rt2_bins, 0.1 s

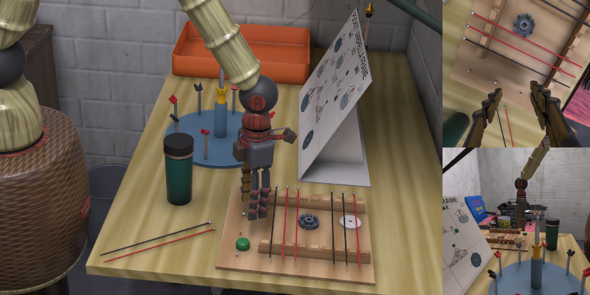R 601 -2 943, 0 0 -100, 45 -89 0, 58. Camera 651 -1213 1831, -9 85 -52, 99 12 2

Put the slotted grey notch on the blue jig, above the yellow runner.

0 146 134 129 128 128 124 143
